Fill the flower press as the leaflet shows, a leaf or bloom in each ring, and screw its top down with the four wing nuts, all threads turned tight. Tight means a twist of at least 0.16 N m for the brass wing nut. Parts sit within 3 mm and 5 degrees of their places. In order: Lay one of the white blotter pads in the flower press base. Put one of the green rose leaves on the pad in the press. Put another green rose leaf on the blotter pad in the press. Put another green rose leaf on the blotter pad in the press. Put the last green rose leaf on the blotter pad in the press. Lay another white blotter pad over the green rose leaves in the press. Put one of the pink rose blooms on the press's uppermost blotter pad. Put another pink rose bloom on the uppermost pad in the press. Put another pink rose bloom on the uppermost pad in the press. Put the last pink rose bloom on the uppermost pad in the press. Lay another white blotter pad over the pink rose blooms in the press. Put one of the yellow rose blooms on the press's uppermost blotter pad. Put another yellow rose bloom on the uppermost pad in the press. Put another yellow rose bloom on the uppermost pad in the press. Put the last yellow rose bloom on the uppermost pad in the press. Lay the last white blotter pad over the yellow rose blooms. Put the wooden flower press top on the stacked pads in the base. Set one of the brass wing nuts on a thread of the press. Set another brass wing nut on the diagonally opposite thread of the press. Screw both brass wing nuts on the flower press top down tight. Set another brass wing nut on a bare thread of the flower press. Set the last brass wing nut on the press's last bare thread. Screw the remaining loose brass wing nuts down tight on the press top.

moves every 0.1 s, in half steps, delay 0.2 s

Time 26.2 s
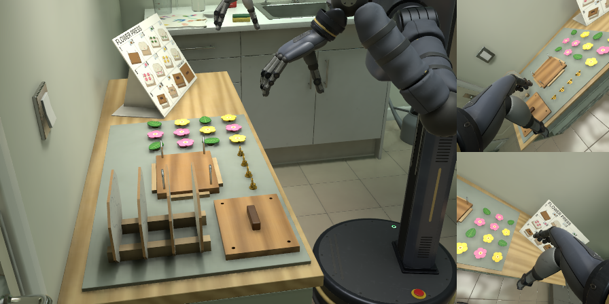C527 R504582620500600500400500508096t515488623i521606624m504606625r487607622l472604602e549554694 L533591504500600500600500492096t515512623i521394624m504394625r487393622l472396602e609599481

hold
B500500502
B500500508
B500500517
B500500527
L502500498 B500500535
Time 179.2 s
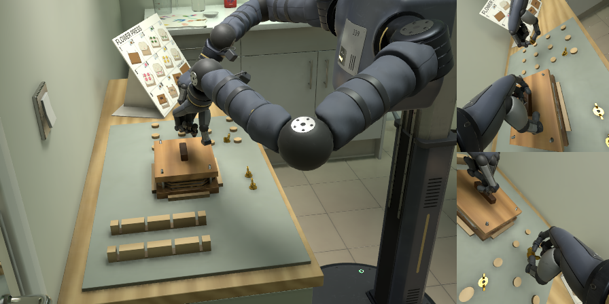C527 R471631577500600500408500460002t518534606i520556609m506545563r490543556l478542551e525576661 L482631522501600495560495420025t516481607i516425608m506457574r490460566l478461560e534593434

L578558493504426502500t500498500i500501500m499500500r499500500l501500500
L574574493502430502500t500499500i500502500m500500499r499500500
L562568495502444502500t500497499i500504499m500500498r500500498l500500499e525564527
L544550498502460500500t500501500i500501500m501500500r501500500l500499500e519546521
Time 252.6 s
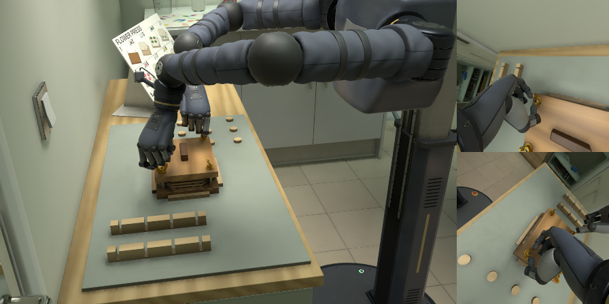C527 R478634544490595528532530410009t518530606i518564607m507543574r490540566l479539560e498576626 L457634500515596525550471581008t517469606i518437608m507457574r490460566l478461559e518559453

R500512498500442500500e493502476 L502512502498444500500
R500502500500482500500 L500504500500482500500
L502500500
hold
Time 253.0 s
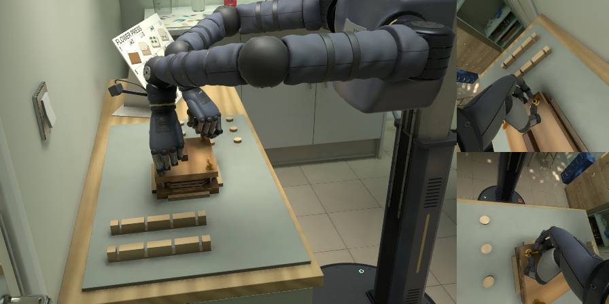C527 R477637544475596515582529451009t518530606i518564607m507543574r490540566l479539560e496578618 L456636500496596529487471595008t517469606i518437608m507457574r490460566l478461559e514563461

hold
R498510500500550500500 L498510498500550500500
R498518500500598500500 L498518498500600500500e511490468
R498514502500614500500 L500512498500614500500
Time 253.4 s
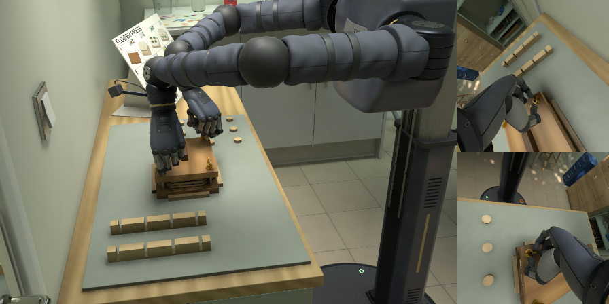C527 R477637544475596515583529452009t518530606i518564607m507543574r490540566l479539560e496577618 L457636501496596529485470594008t517469606i518437608m507457574r490460566l478461559e514563461

R496504502500616500500 L498502500500614502500
R496502502500612500500i500499501e514488535 L496502500500612500500e520496455
R498502504500608500500 L496500500502608500500t500500501
R500502504500606500500e511504522 L498500500502604500500e517502465
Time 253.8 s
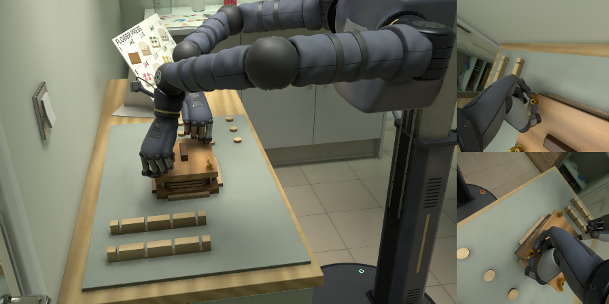C527 R478639545497596529512530405009t517530606i518564607m507543574r490540566l479539560e499578628 L457639500521596521566471569008t518469606i518436608m507457574r490460566l478461559e518561450

R500502504500606500500t500501500 L498500500500604500500
R500502504500604500500 L498500502500604500500t499500500
R502500502500602500500 L498502502502602500500
R502500502500600500500i499499500 L498502500502600500500e504524490
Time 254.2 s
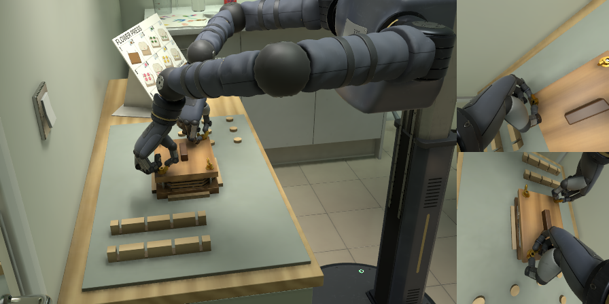C527 R478639545519596523440530426008t517530606i518564608m507543574r490540566l479539560e501579631 L457639499530595499595470500008t518470607i518436608m507457574r490460566l478461559e522563444

R502502502500598500500 L498500502500598502500
R502502502500598500500t501501500 L498500502500598502500
R504500500502600500500e486514465 L500502500500600500500
R504502500502604500500i500499499 L500500502500604500500t498499499
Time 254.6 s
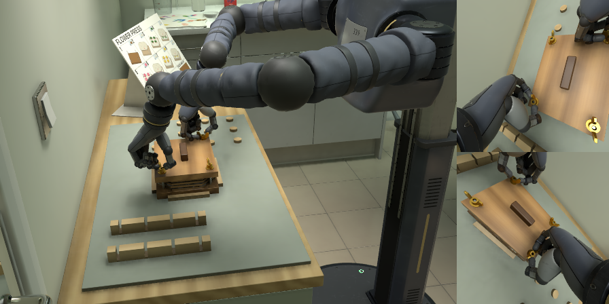C527 R479639545529596503405529488008t517530606i518564608m507543574r490540566l479539560e499582626 L456639499521595479569470434009t518470607i518437608m507457574r490460566l478461559e522569444

R504502500500608498500e486516453 L500500502500608498500e482518545
R504500498500610498500e482488453 L500500502500610498500
R502496498500544500500e487468479 L498494502502546500500
R498488498502450500500t502500500 L498488498500452500500
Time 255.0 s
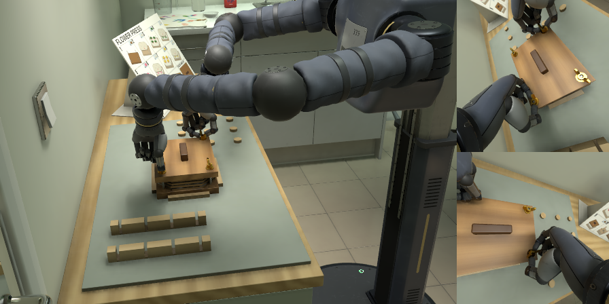C527 R479639544523596481426530560008t517530606i518564608m507543574r490540566l479539560e496583617 L455639499500595470501470405008t518470606i518437608m507457574r490460566l478461559e518574452

R498482500502402498500 L500482496498402498500
R500480500500394498500t501500500 L502480498500394498500e514464463
R498482500498396500500t499500500i500501500 L500482498500396500500t501500500
R496486500498398500500 L500486498500398500500
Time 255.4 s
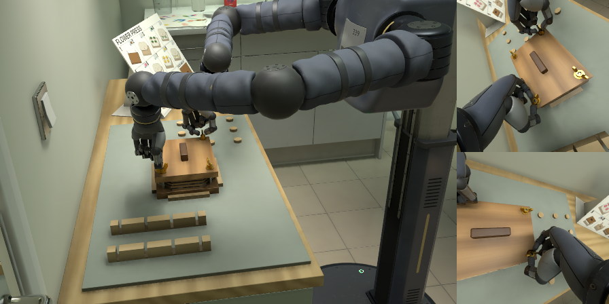C527 R479637545528596491409529530008t519530606i518563608m507543574r490540566l479539560e497577623 L456636499511595472534470411008t516470606i518437608m507457574r490460566l478461559e521569445

R498492498500398500500 L502492498500398500500
R500496496500400500500 L502496498500398500500e502464500
R500498498500400500500 L502498498500398500500
R498500498498398500500 L504500500500398500500
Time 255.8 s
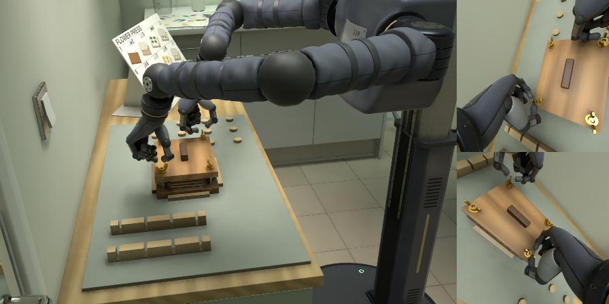C527 R479634545526595514415530457008t518531606i518564608m507543574r490540566l479539560e499575630 L456634499527595488587470460008t517470606i518437608m507457574r490460566l478461559e522562443

R500500498498396500500 L504502500498396500500e487478529
R500500498500394500500 L502500500498394500500
R500500498500390500500 L502498500500390500500
R502500498500388500500e489504472 L502500500500388500500e482500543
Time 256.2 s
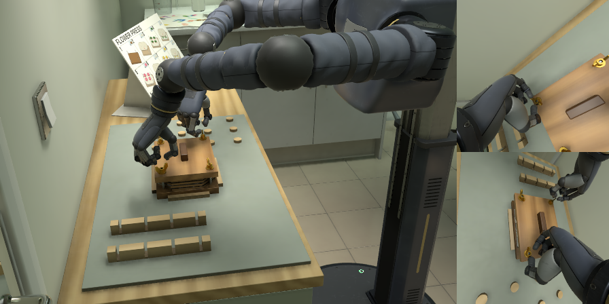C527 R478634545509595528470530409008t518530606i518564608m507543574r490540566l479539560e500575630 L457634499528596510589471534008t517470606i518437608m507457574r490460566l478461559e520557448

R502500498500386500500 L502500502500386498500
R502506498500384500500 L504508504500384498500e480510551
R504518498500386500500 L504520504500386500500e480520551
R502524498500446500500 L502524502498446500500
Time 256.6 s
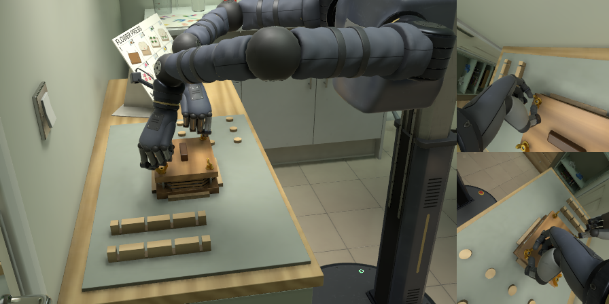C527 R477634545488595527540530413008t518530606i518564608m507543574r490540566l479539560e498576625 L457633500513596526542471586008t517470606i518437608m507457574r490460566l478461559e517558454

R498524500500540500500 L500522498500540500500
R496516502500598500500e514502537 L498516498500598500500
R498506502500614500500i500499500e516492543 L498506498500614500500
R496502502498614500500 L498500500500614500500
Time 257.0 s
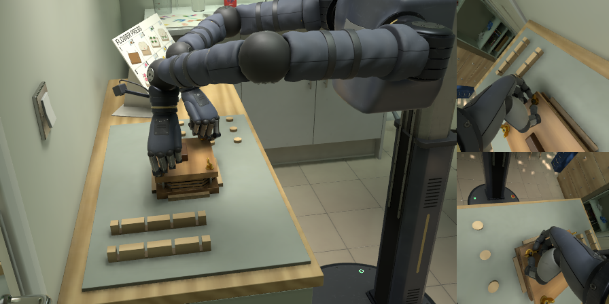C527 R477639544480596522565530430008t518530606i518564607m507543574r490540566l479539560e497579621 L457638500504596529513471595008t517470606i518437608m507457574r490460566l478461559e515561459

R498502504498608502500 L496502500500610500500e518494459
R498502504500606502500i500499501e509484526 L496502500502606500500
R500500504500604500500 L498500500502602500500t500500501
R500500504500600498500e500490502 L498498500500600500500
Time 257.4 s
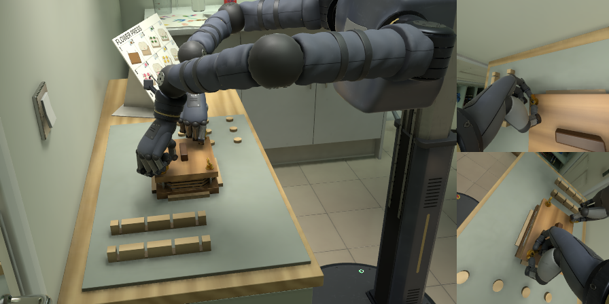C527 R478639545503596529491529405009t517530607i518564607m507543574r490540566l479539560e500578629 L457639499525596516580471552008t518470606i518436608m507457574r490460566l478461559e519559450

R502502502500598500500 L498500500500598500500t499500500
R502500502500598500500i499499500 L498500502502596500500
R502500502500598500500 L498500500502596500500e502528494
R502502502500596500500 L498500500502596500500
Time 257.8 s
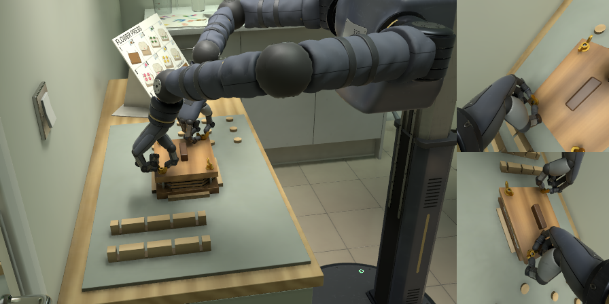C527 R478639545522596519427529438008t517530607i518564608m507543574r490540566l479539560e500575630 L457639499529595494594470482009t518470607i518436608m507457574r490460566l478461559e522562444

R504502502500598500500t502501499i500499499 L498500502502596500500t498499500
R504500500500600498500e486514461 L498500502500598500500
R504500498500600498500 L500500502500602500500e487538531
R504500498502606500500 L500500502502608500500
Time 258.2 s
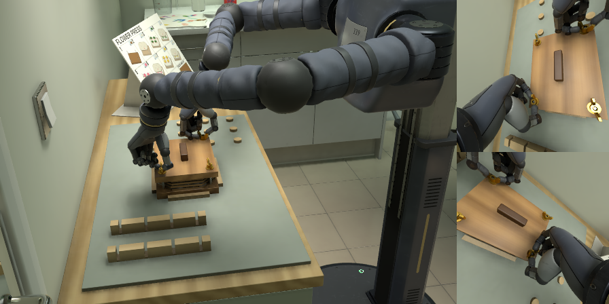C527 R479639545529596498404529504008t517530606i518564608m507543574r490540566l479539560e498578626 L456639499518596476557470423009t518470607i518437608m507457574r490460566l478461559e521569444

R504500498502596500500m499501501e486502455 L500500502502596498500t498499499
R500494498500518498500e491470486 L500492500500518498500
R498486498500432498500 L498486498500432498500
R498480498500396500500t500500501 L500480496500396498500e516472457
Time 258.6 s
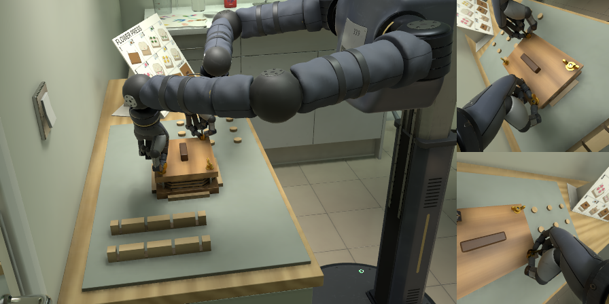C527 R479639544520596479434529570008t518531606i518564608m506544574r490540566l479539560e495578617 L455639499496596471487471405008t518470607i518437608m507457574r490460566l478461559e518575451

R500480498500392500500 L502480498500392500500t501500500e518464459
R498484500500396500500i500501500e516488541 L502482498500396500500t501501500e513464467
R496488500500398500500t499500500i500501500e516492539 L502488500500398500500e511464484
R498494498500400500500i500499500 L502494500500398500500e504470492
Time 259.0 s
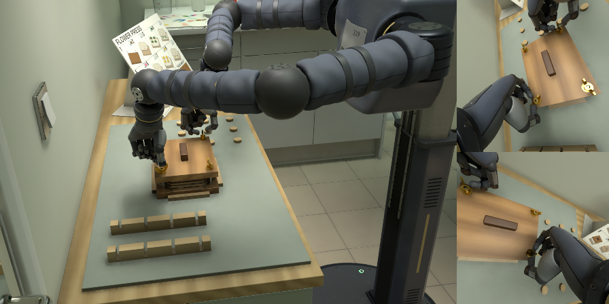C527 R479636545529596496406529515008t518531607i518563608m506544574r490540566l479539560e497574624 L456635498515596474548470417007t516469606i518437608m507457574r490460566l478461559e521570444

R498496498500400500500i500499500m500499500 L500496498500398500500
R500498498498398500500 L502500498500398500500e495474512
R500500498498398498500 L504502500500398500500
R498498498500396500500 L502498500500396500500
